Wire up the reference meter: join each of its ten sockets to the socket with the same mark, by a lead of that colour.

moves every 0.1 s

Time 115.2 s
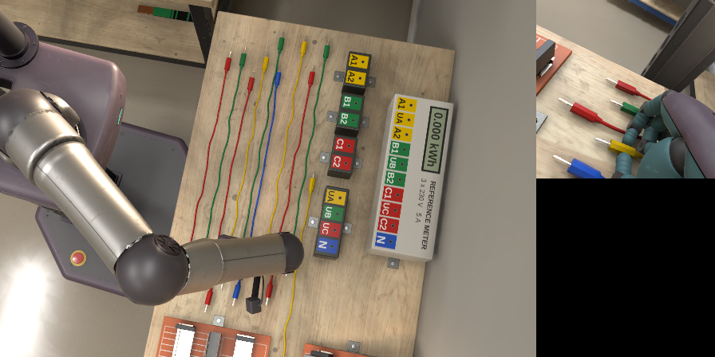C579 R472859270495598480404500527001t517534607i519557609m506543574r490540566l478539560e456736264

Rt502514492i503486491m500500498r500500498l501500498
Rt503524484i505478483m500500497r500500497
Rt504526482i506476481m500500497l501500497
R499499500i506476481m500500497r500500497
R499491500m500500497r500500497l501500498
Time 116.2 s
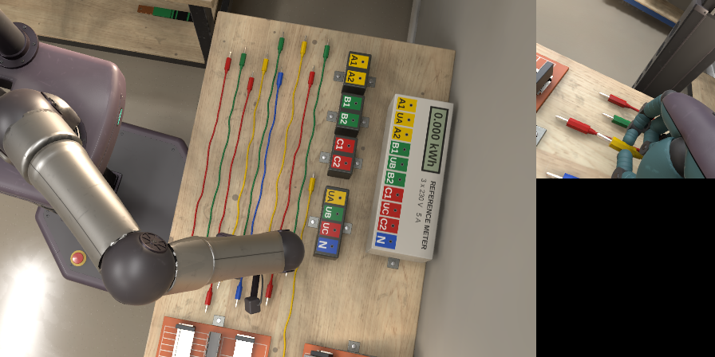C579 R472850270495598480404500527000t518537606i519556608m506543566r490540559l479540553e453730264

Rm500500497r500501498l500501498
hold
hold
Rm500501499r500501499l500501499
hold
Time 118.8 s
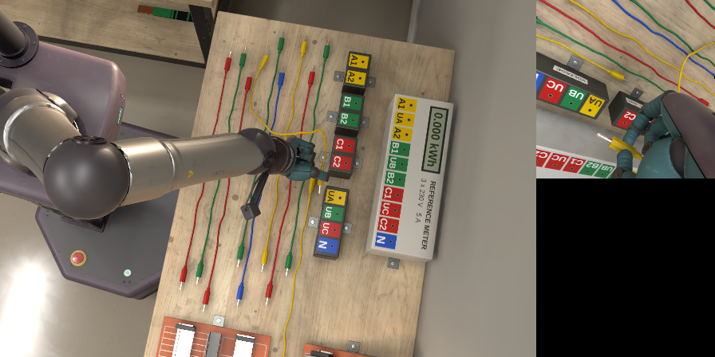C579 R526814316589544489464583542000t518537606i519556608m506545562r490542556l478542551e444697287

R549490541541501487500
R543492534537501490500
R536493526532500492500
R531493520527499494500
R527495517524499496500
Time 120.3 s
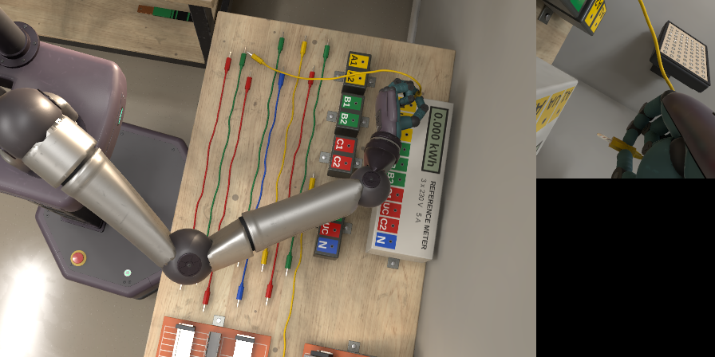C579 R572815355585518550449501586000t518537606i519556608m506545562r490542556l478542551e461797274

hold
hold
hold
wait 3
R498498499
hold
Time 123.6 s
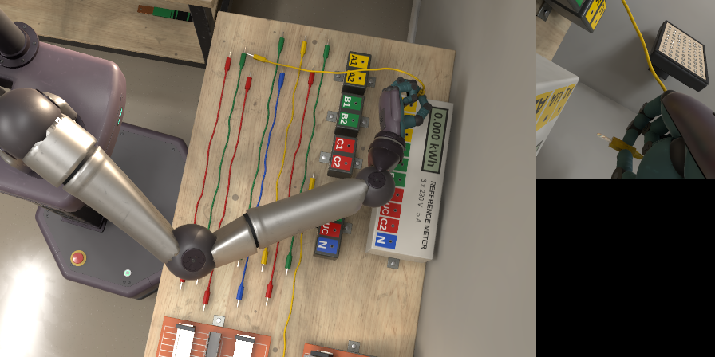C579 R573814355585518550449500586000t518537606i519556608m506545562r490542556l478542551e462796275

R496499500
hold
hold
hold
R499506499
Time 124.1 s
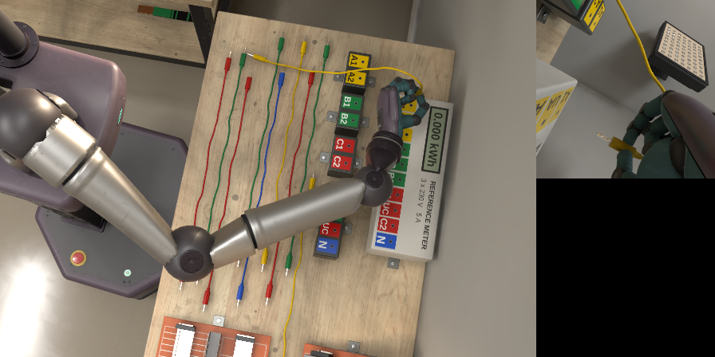C579 R572815355584518550449500586000t518537606i519556608m506545562r490542556l478542551e461796275

R499507499
hold
hold
hold
hold
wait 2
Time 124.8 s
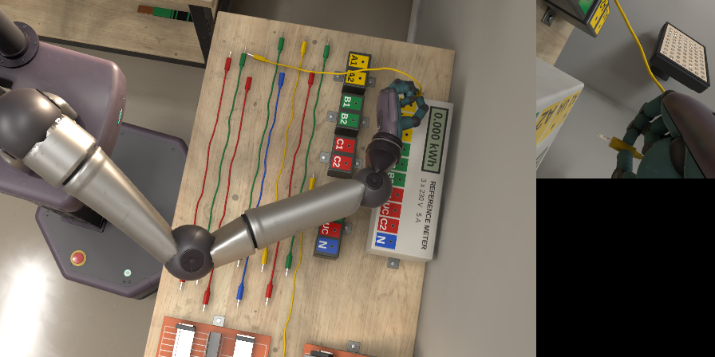C579 R572817355584518550449500586000t518537606i519556608m506545562r490542556l478542551e461797275

hold
hold
R499492500
R498486499
R498485496
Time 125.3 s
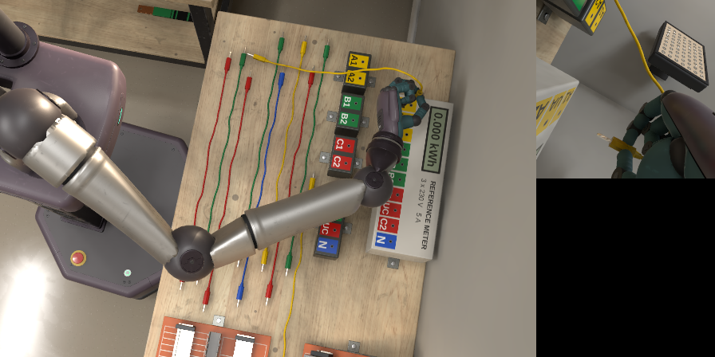C579 R572814355584518550449500586000t518537606i519556608m506545562r490542556l478542551e461796275

R497491492
R498499492
R498504495
R499505500
R500503504
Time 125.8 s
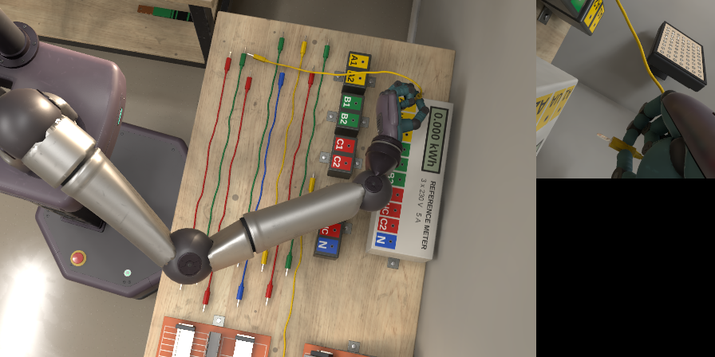C579 R572814353584518550449500586000t518537606i519556608m506545562r490542556l478542551e461796274

R500500507
R500499507
hold
R499499503
hold
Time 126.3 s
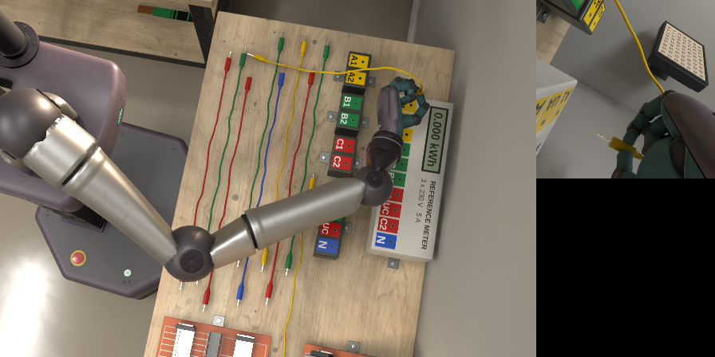C579 R572814356584518550449500586000t518537606i519556608m506545562r490542556l478542551e462796275

hold
hold
R499505499
R499506499500499499500
hold
hold
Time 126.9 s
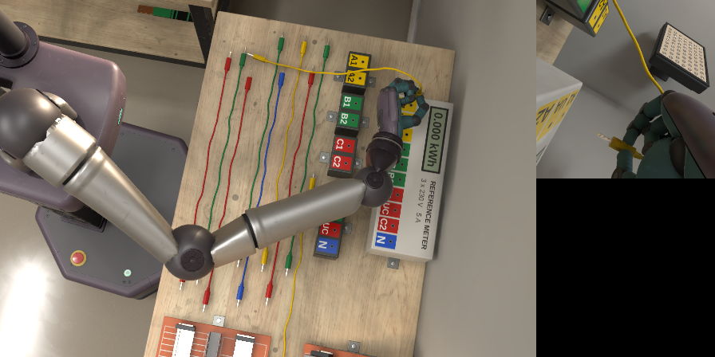C579 R573816356584517551448501586000t518537606i519556608m506545562r490542556l478542551e462797275

R498499500500500500500
hold
hold
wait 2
R499500500
hold
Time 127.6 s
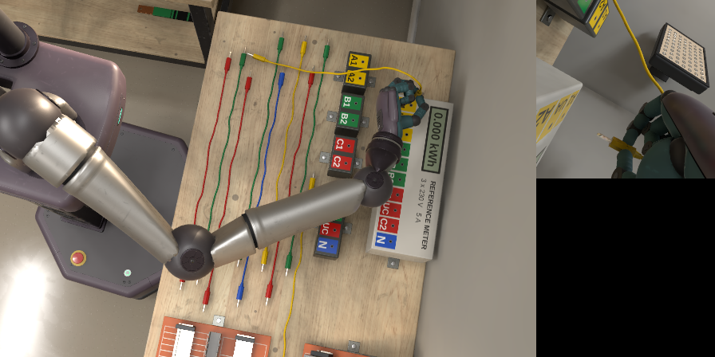C579 R572816356584518551448501586000t518537606i519556608m506545562r490542556l478542551e462797275

hold
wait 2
R499493499
R499488499
R499487499
hold
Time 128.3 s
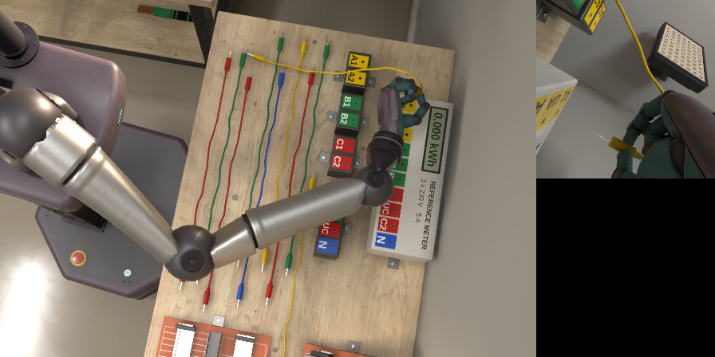C579 R572814356584518551448501586000t518537606i519556608m506545562r490542556l478542551e462796275

hold
hold
hold
hold
R498510500
R498511499
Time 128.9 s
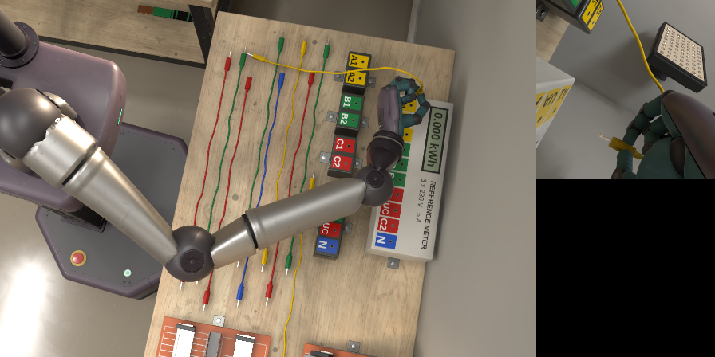C579 R572815356584518551448501586000t518537606i519556608m506545562r490542556l478542551e462795275

hold
hold
hold
hold
R499499500
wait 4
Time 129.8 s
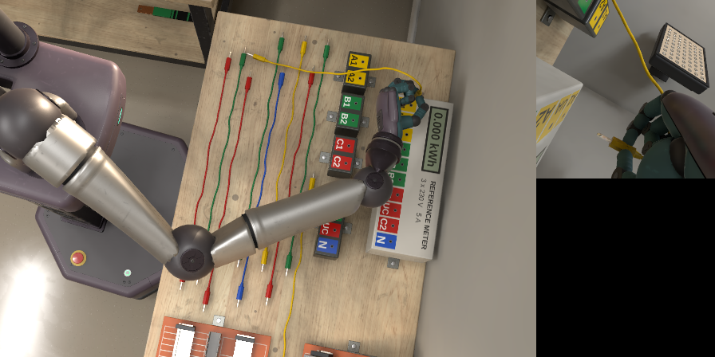C579 R572816356584518551448501586000t518537606i519556608m506545562r490542556l478542551e462797275

R499488500
R499476500
R498465500
R498464499
R498474499
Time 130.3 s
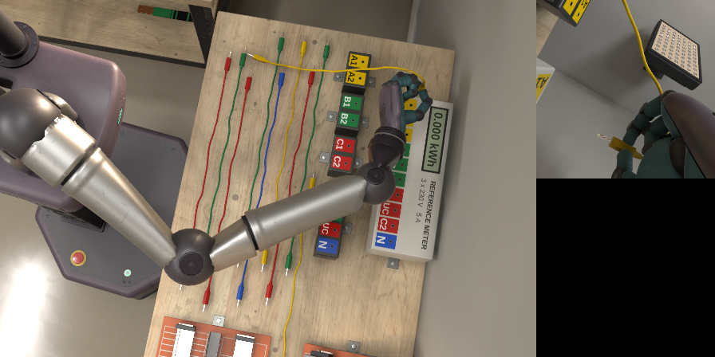C579 R572806356584518551448501585000t518537606i519556608m506545562r490542556l478542551e462792273

R499485499
hold
hold
hold
hold
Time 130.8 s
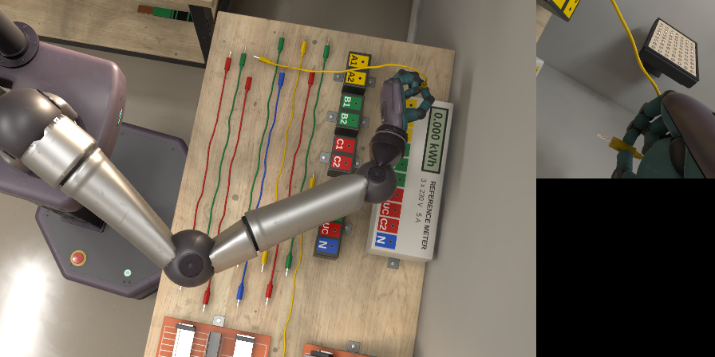C579 R572804356584518551448501586000t518537606i519556608m506545562r490542556l478542551e462790272

hold
hold
R499503500
R499508500
R498517499
R498524499
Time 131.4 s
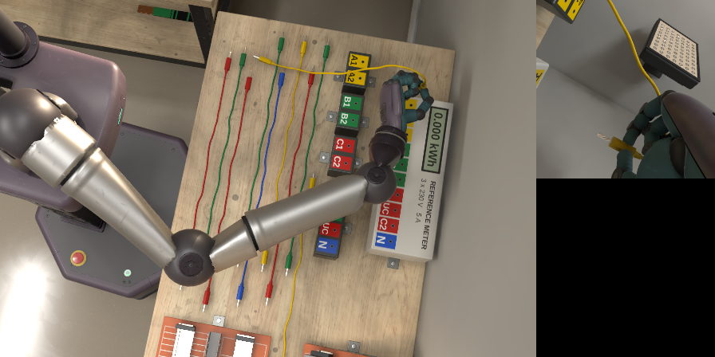C579 R572806356584517551448501585000t518537606i519556608m506545562r490542556l478542551e462791273

R498530498
R499528499
R499519500
R499509500
hold
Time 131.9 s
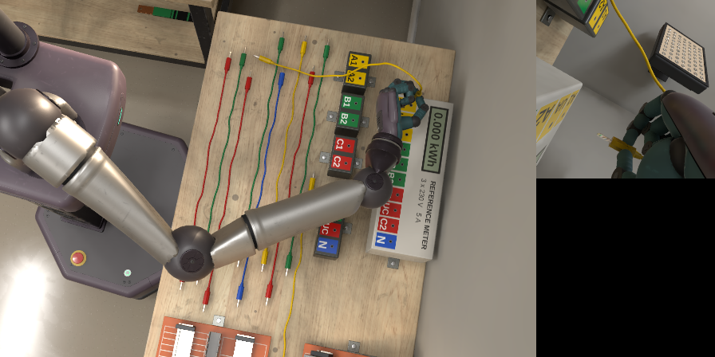C579 R572816355584517551448501586000t518537606i519556608m506545562r490542556l478542551e461796275

hold
hold
hold
R499500500
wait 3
R498499499
hold
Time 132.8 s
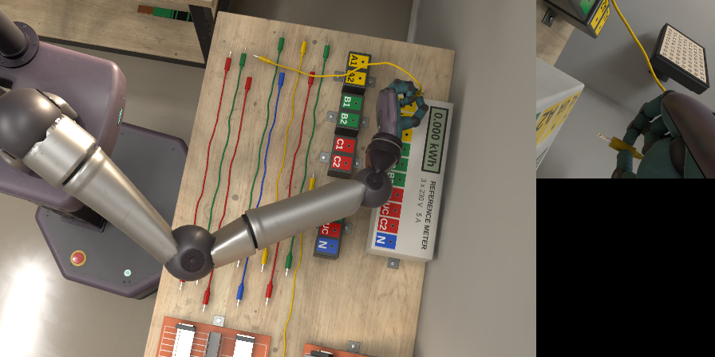C579 R572817355584518551448501586000t518537606i519556608m506545562r490542556l478542551e462796275

hold
R499493500
R499487500
R499487500
hold
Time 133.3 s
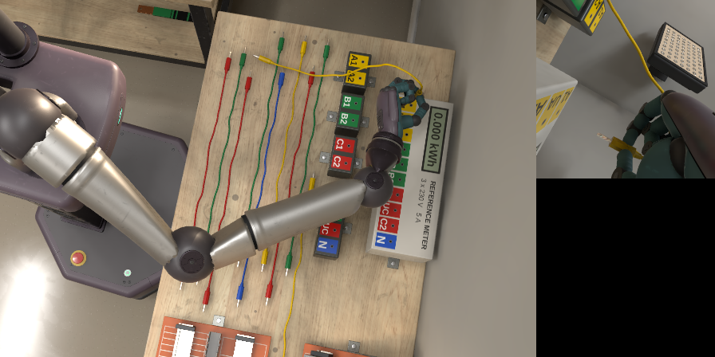C579 R572814355584518551448501585000t518537606i519556608m506545562r490542556l478542551e462795274

hold
hold
R498510499499501500500
R498512499
hold
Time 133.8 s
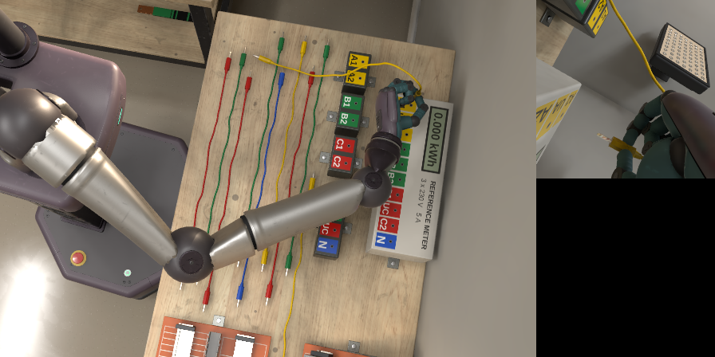C579 R572816355585518550449501586000t518537606i519556608m506545562r490542556l478542551e461796274

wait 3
R499499500
hold
hold
R499493500
R499488500
R499487500
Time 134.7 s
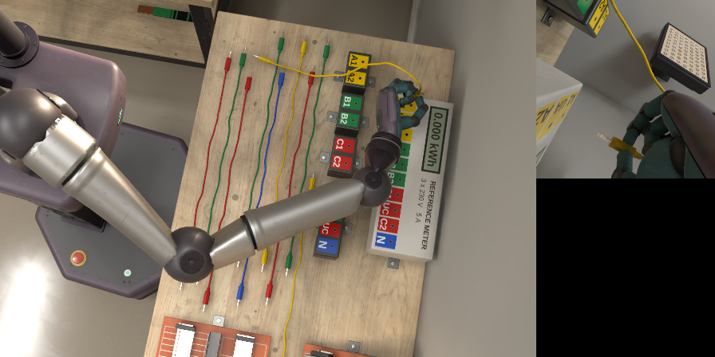C579 R572815355585518550449501586000t518537606i519556608m506545562r490542556l478542551e461795274

hold
hold
hold
hold
R495492496499501503500
R491485493496502507500
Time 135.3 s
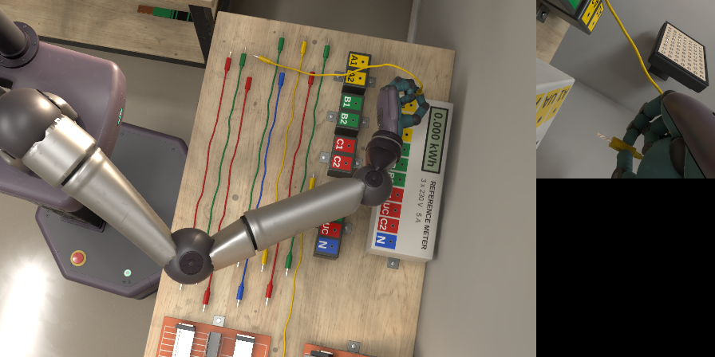C579 R572813355585519550449501586000t518537606i519556608m506545562r490542556l478542551e461794273

R482482485491506516500e493458471
R473485477486509524500
R465492470483512532500
R460498465482513538500
R456504461482513541500
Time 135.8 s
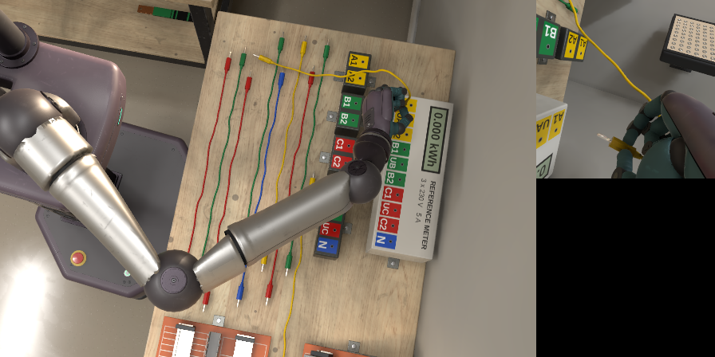C579 R563810347579548537458501591000t518537606i519556608m506545562r490542556l478542551e458768261

R454508458483512543500
R451512454484510543500
R448515452485507544500
R446518450485503542500
R444520450486500540500
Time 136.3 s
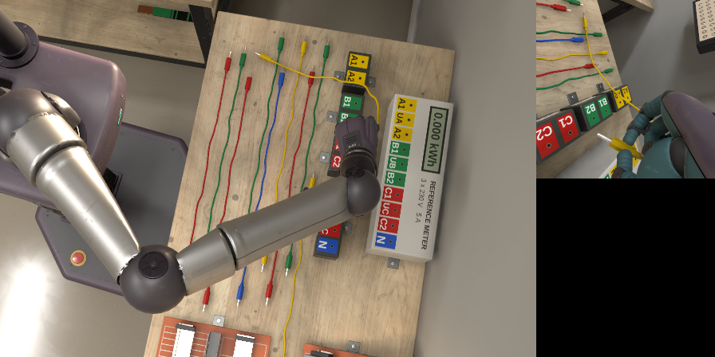C579 R539817327534594510471501596000t518537606i519556608m506545562r490542556l478542551e456742261

R444522450488495536500
R443525450489491532500
R443526450490486527500e502509499
R442528450490481522500e501511497
R442529451491476517500e499511495
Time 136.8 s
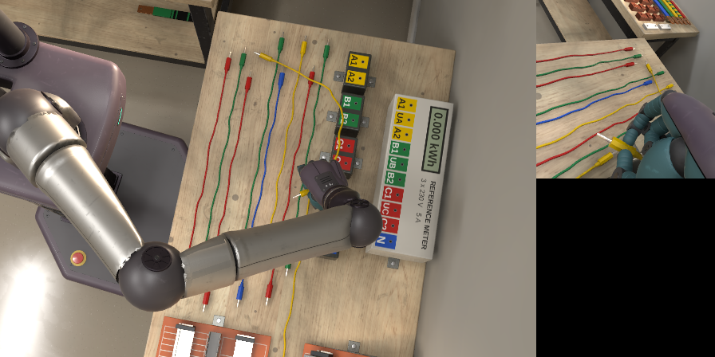C579 R514827306491599495459501591000t518537606i519556608m506545562r490542556l478542551e456741262

R442531451493472514500
R442532452494469509500
R443534452496465506500
R443536453499462503500
R444538454501459501500e483505485
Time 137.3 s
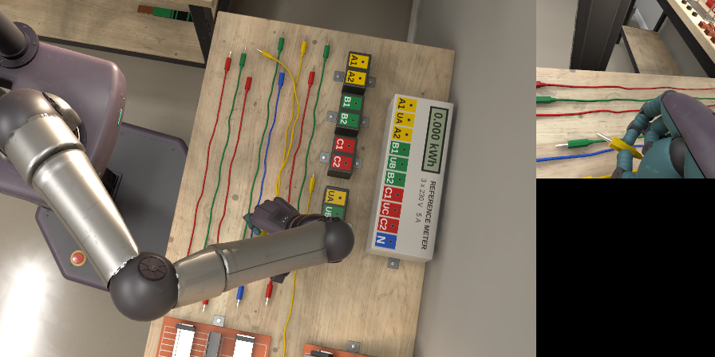C579 R490840285484597480424501565000t518537606i519556608m506545562r490542556l478542551e452743258

R447540456503459500500e482507484
R452540461505461499500e482510484
R464537470505470499500
R476531481504479499500
R488520491
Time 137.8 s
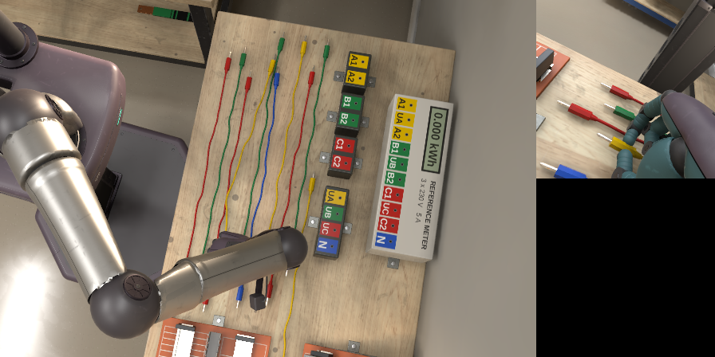C579 R473856270495598480403500523000t518537606i519556608m506545562r490542556l478542551e445746252

R494510497500495500500
hold
hold
hold
hold
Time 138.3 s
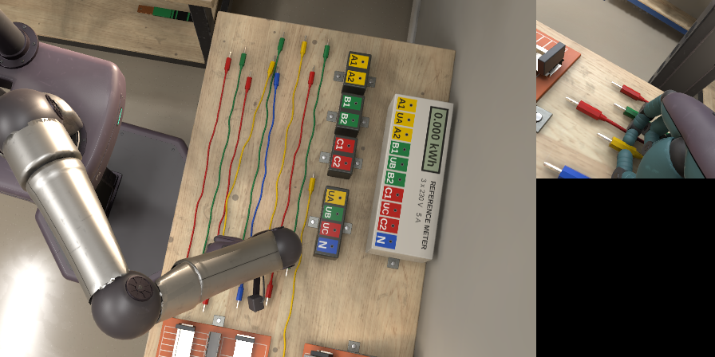C579 R472858269496598480402500518000t518537606i519556608m506545562r490542556l478542551e446747252

hold
hold
R500499501
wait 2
Rt501514492i503485491
R499500501t500501500i500499500
Rt500498500i500502500
Rt500496500i499504499
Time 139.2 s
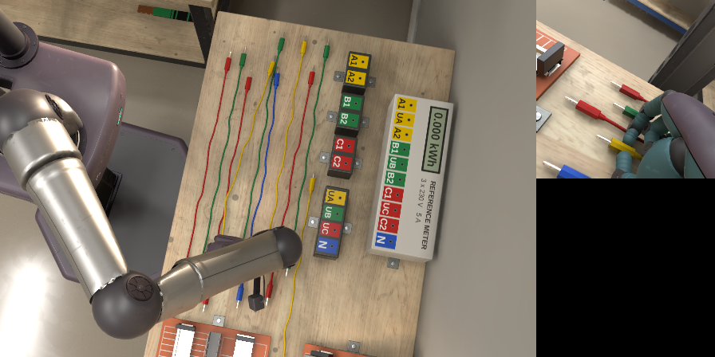C579 R472858270496598480402500518002t518535606i518558609m506545562r490542556l478542551e446747252

Rt500493499i499508499m500499503r500499502l500499501
Rt500493500m500499506r501497503l500500503
Rt500497500i500504500r500499506l500499504
Rm500500506r500499504
R499496500m500500506r500500503l501498504
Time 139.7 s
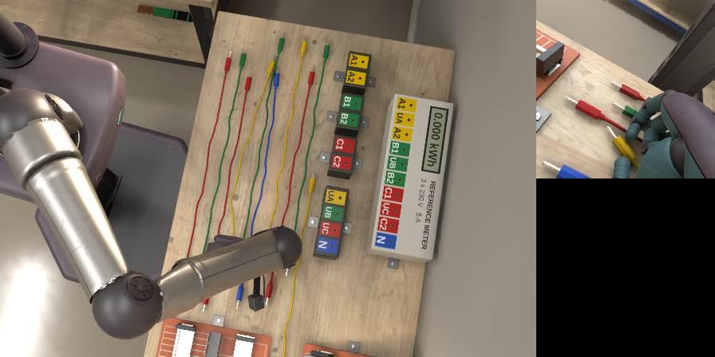C579 R472858270496598480402500518010t518529606i518565608m506544570r490540562l478541555e446747252

R499491500m500500505r500500502
R499482500m500500503r500500502l501499503
R499474500r500500502
R500471500m500500501r500500502l500500502
R500474501r500500502e492484499
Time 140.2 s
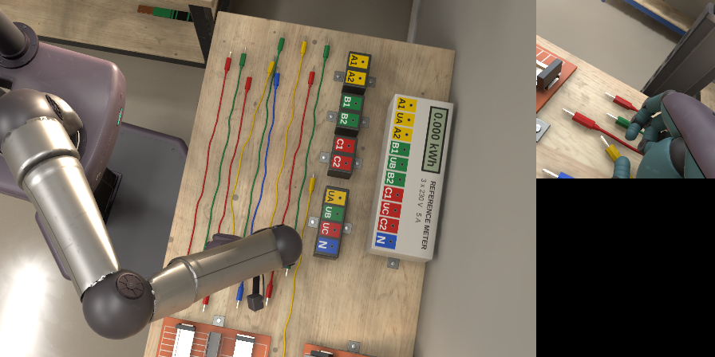C579 R472850270496598480402500518010t518530606i518565608m506544574r490540565l478539559e444742252

R500482501
R499490501
R499496500
hold
hold
R499491500500502500500
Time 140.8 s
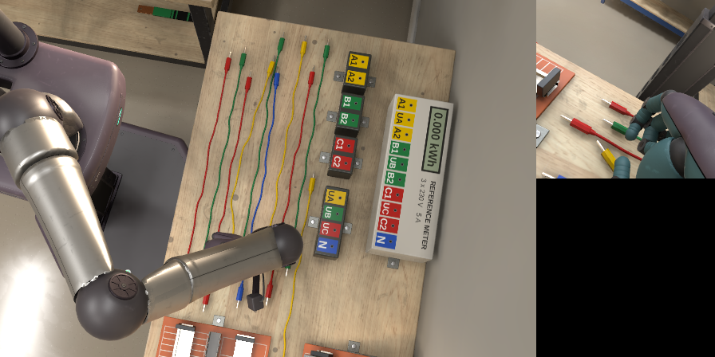C579 R472847270496598480402500518010t518530606i518565608m506544574r490540566l478539560e442739252

R499483501500506500500
R499477501500516500500
R499479502500526500500
R500492501500534500500
R500508502500535500500e487515488
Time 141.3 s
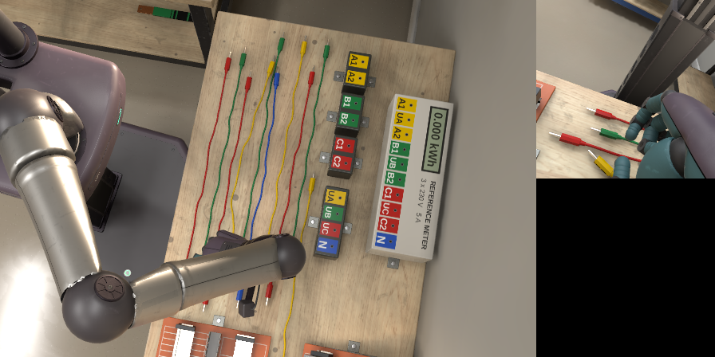C579 R472840270492598481407500537010t518530606i518565608m506544574r490540566l478539560e438735251

R500521501500528500500e492522489
R499525501500517500500
R499518501500508500500
R499510501
hold
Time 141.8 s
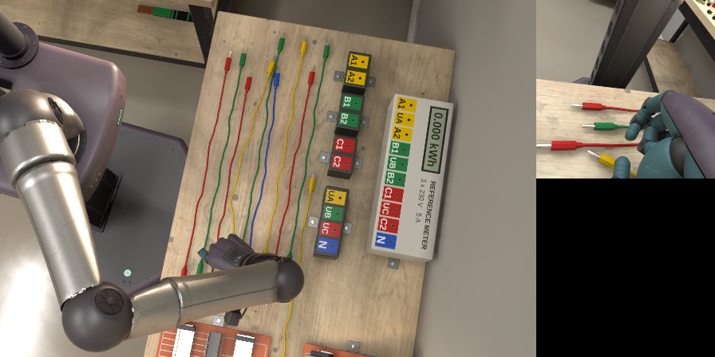C579 R472848270486598484423499563010t518530606i518565608m506544574r490540566l478539560e437742248

hold
hold
R500504500500502499500
R500510500500503499500
R500519500499505499500
R500526501499506500500
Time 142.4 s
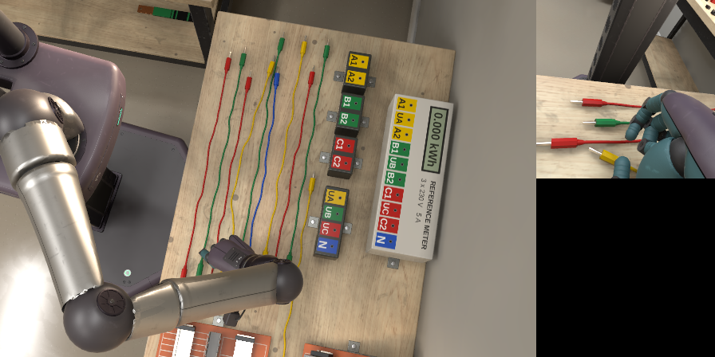C579 R472851270487598485425500566010t518530606i518565608m506544574r490540566l478539560e437744248

R500527501499505500500
R500523501500504500500
R499514500
hold
R499502501500500499500
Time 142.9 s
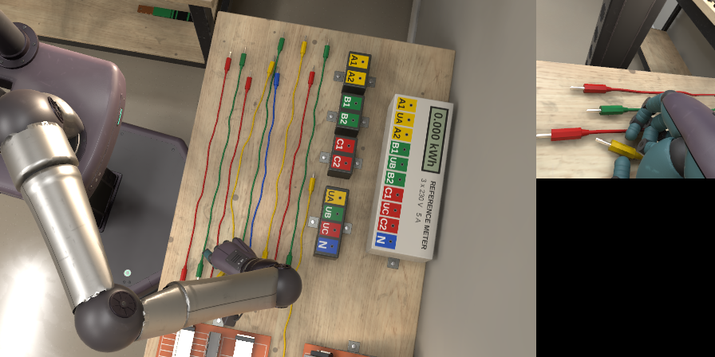C579 R472859270485598485428500570010t518530606i518565608m506544574r490540566l478539560e439750248

Rt499505500i500495500
hold
Ri500495500
Ri500495500
Ri501495500
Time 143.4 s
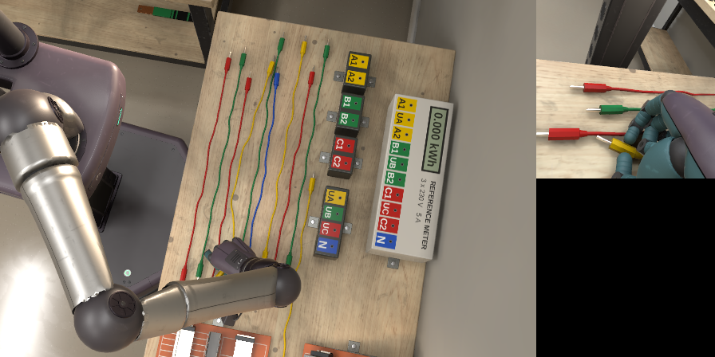C579 R472859271486598485428501569002t517534606i518560608m506544574r490540566l478539560e439750248

Rt501501501i501495500
Rt501502499i501495498
Rt502514492i503485491m500500497r500501498l501500498
Rt503524483i505478482r500500497
Rt504527481i506475480m500500497l501500497
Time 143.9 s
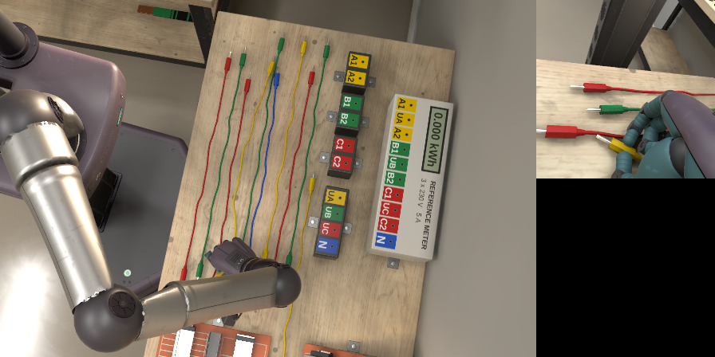C579 R472859271486598485428501569000t518536605i519556608m506544572r490540564l479539558e439750248

R499498500m500500497r500500497
R499490500m500500497r500500497l501500497
R499480500m500500497
R499472500t503526481i506474479m500500497r500500497l500500498e493484499
R499471501m500500497l500500498
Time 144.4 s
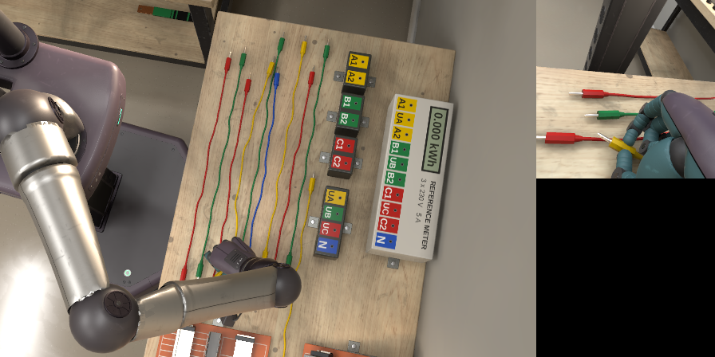C579 R472855270486598485428501569000t518537606i519556608m506544568r490540560l479539555e437747247

R499479501
Rm500500497r500501498l500501498
hold
hold
R500499500m500501498r500501499l500501499
hold
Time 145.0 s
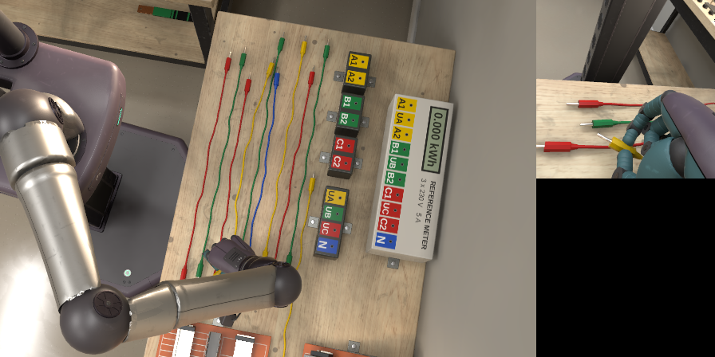C579 R472849270486598485428501569000t518537606i519557608m506544564r490541557l479540552e436743247

hold
R500490502497498495500t504526480r499501499l500501499
R502480505493495489500
R508468511488492480500
R515461518484490472500
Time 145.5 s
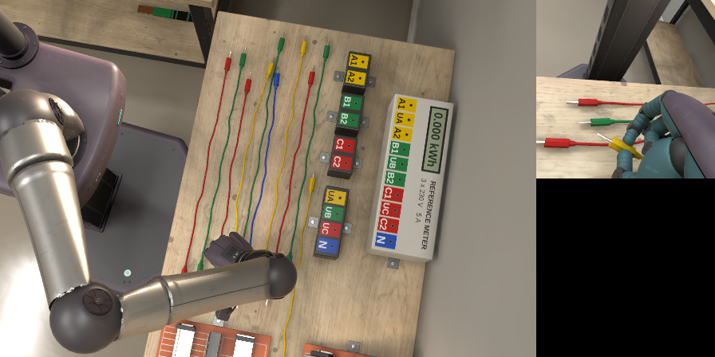C579 R473845271497598478426512566000t518537606i519557609m506545562r490542556l478542551e433736248

R525459526483489465500e481439519
R532460533484488461500e483442523
R540462540490490458500e485451524
R546465545496491457500e488459523
R550468549505494457500e489473516
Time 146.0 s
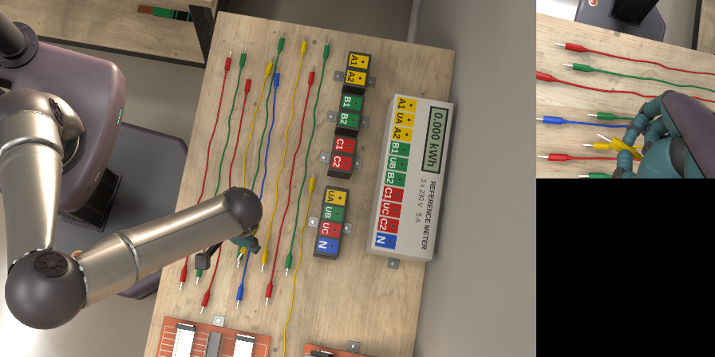C579 R490828283549578462438562548000t518537606i519557609m506545562r490542556l478542551e427713257

R553471551513496459500e493487507
R555474552522498463500e495503495
R555477551529500467500e498520484
R555480550536501471500e500540472
R554482548540501475500e502561464
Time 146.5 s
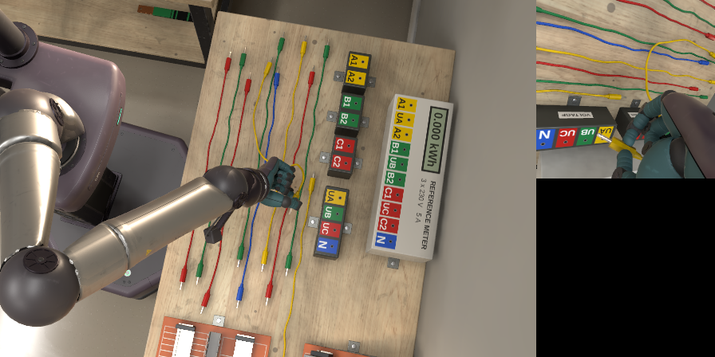C579 R511818302582553478470572563000t518537606i519557609m506545562r490542556l478542551e426714256

R552484545542501478500e506575463
R551487544544501481500e515579471
R552489544544500484500e528563488
R555491544543498485500e543553504
R558493547538493487500e559536522
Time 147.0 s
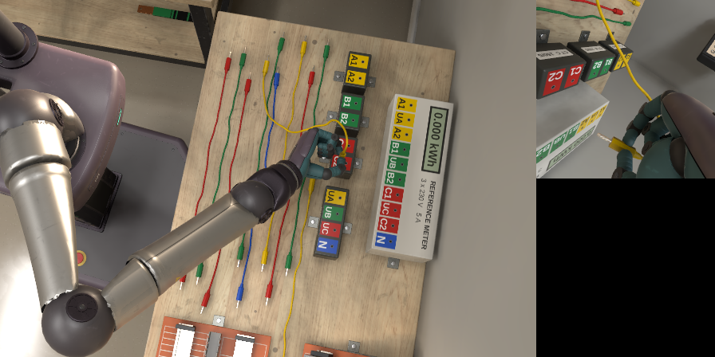C579 R536810324595530505488524596000t518537606i519557609m506545562r490542556l478542551e433740247

R559496549532486489500e568528535
R560499551521480492500e574514551
R558502552512476494500e574508563
R556506551502475498500e570505572
R551510548496476500500
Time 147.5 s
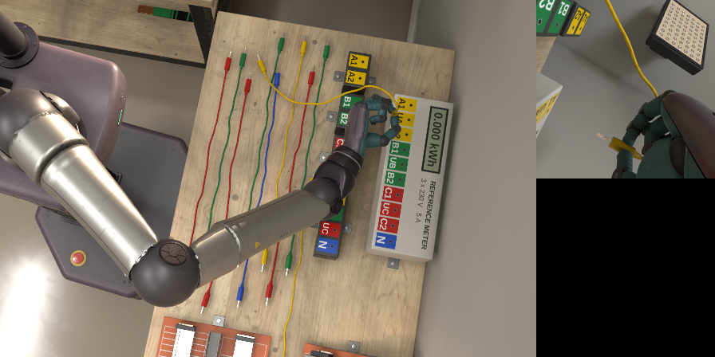C579 R559809343593514533467498594000t518537606i519557609m506545562r490542556l478542551e462746267

R539515537493482502500
R525517525494489503500
R513512512
hold
hold
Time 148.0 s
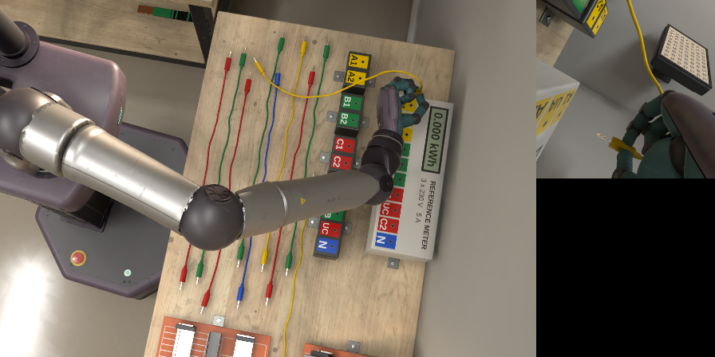C579 R572815356584520550448503585000t518537606i519557609m506545562r490542556l478542551e475750284

hold
hold
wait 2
R498499498
hold
hold
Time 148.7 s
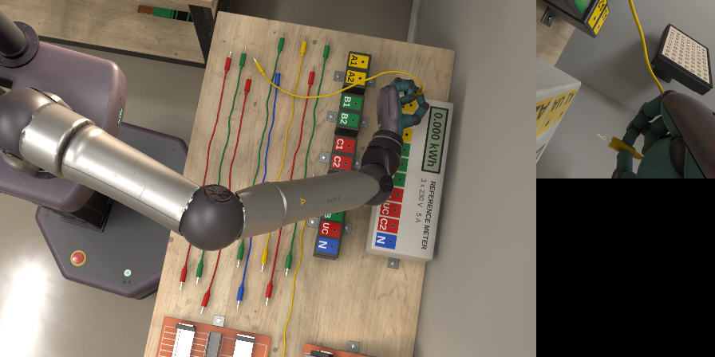C579 R572815356584520550448503586000t518537606i519557608m506545562r490542556l478542551e475750284

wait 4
R499503499
R499508500
R498517500499499499500
R498523500
R498523500
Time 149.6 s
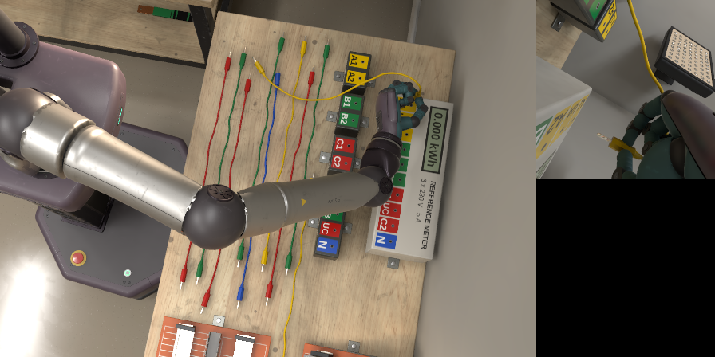C579 R572820356584519551448503585000t518537606i519557608m506545562r490542556l478542551e476753285

R499519499
R498514499
R499511499
hold
hold
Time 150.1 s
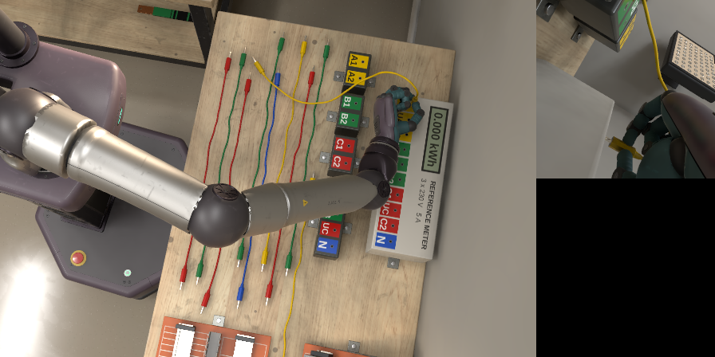C579 R572826355584519551448504585000t518537606i519557609m506545562r490542556l478542551e477758286

hold
hold
hold
R499499499
R499501499
R499504499e499508498
